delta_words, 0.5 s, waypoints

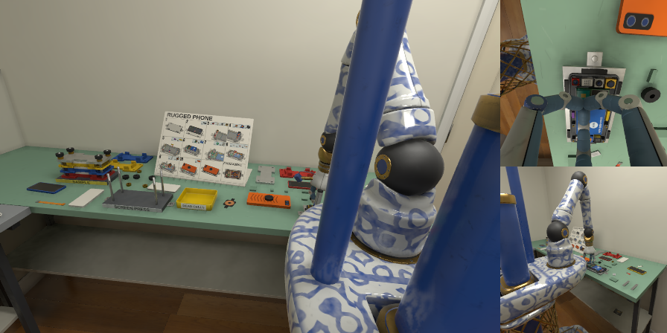R 266 465 730, 0 100 1, 54 -1 84, 0, tips 0 -9 132, 7 4 133, -7 4 133. Base. Camera 504, 2 40 92, 100 -5 0

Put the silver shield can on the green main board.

R right 93 up 23 away 8 ccw 12 open 33t500484500i514509499m485509499 B500500500
